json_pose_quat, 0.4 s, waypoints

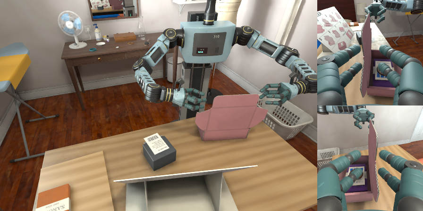R 569 -149 1036, 8 98 -19, 100 -8 2, 30, tips 19 -23 131, 19 23 131, -19 23 131, -19 -23 131. L 567 151 1038, 8 -98 -20, -100 -8 -2, 30, tips 19 23 131, 19 -24 131, -19 -23 131, -19 23 131. Base. Camera 1245 -376 1520, -80 4 -60, 6 100 -2
{"right": {"position": [0.569, -0.149, 1.036], "rotation": [0.427, -0.564, -0.528, -0.471], "gripper": 0.030, "thumb": [0.019, -0.023, 0.131], "index": [0.019, 0.023, 0.131], "middle": [-0.019, 0.023, 0.131], "ring": [-0.019, -0.023, 0.131]}, "left": {"position": [0.567, 0.151, 1.038], "rotation": [0.423, 0.565, -0.532, 0.468], "gripper": 0.030, "thumb": [0.019, 0.023, 0.131], "index": [0.019, -0.024, 0.131], "middle": [-0.019, -0.023, 0.131], "ring": [-0.019, 0.023, 0.131]}, "base": [0.000, 0.000, 0.000]}

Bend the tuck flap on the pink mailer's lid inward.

{"right": {"position": [0.585, -0.142, 1.043], "rotation": [0.459, -0.561, -0.471, -0.503], "gripper": 0.029, "thumb": [0.019, -0.022, 0.131], "middle": [-0.019, 0.022, 0.131]}, "left": {"position": [0.583, 0.145, 1.044], "rotation": [0.457, 0.563, -0.471, 0.503], "middle": [-0.019, -0.022, 0.131]}}
